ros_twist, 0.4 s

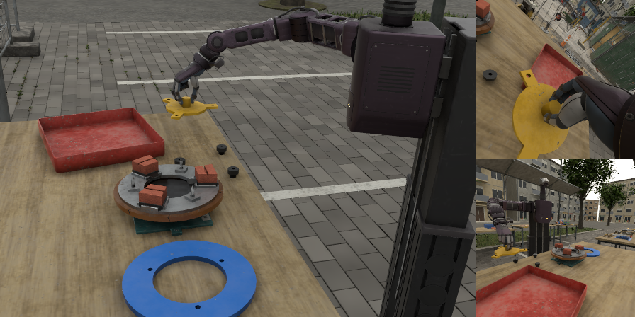R 590 -339 150, 0 0 -100, 92 39 0, 20, tips 14 22 105, 20 55 105, 4 55 105, -8 36 47, -19 35 43. Base. Camera 200 1103 651, 14 -90 -42, -98 -17 4

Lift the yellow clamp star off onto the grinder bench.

twist: {linear: {x: 0.028, y: -0.162, z: -0.100}, angular: {x: 0.01, y: 0.00, z: -0.42}}
gripper: {position: 0.006}
thumb: {thumb_x: -0.004, thumb_y: 0.000, thumb_z: 0.000}
index: {index_x: 0.000, index_y: 0.000, index_z: 0.000}
middle: {middle_x: 0.000, middle_y: 0.000, middle_z: 0.000}
ring: {ring_x: 0.000, ring_y: 0.000, ring_z: 0.000}
little: {little_x: 0.000, little_y: 0.000, little_z: 0.000}
cmd_vel: {linear: {x: 0.000, y: 0.000}, angular: {z: 0.000}}
